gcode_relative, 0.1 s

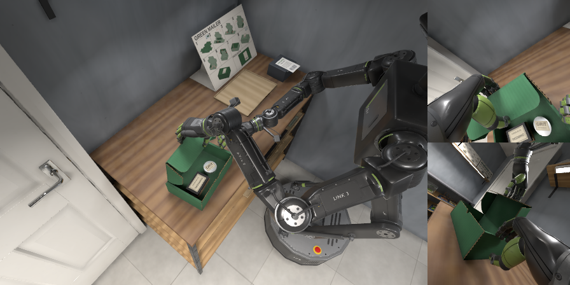R 544 157 931, 46 52 -71, 47 54 70, 41, tips 15 19 124, 21 75 125, 5 75 126, -12 75 122, -27 77 109. L 626 272 1084, 10 0 -99, -99 9 -10, 57, tips 15 -8 124, 21 -80 125, 4 -81 125, -13 -82 122, -27 -76 109. Base. Camera 367 703 1770, 23 -53 -82, -92 -40 0

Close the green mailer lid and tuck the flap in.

T1 G91 G1 X-0.5 Y0.1 Z0.3 A0.0 B0.0 C0.0 S25.5
T2 G91 G1 X-7.4 Y0.5 Z-4.8 A-0.2 B-0.9 C0.0 S42.7
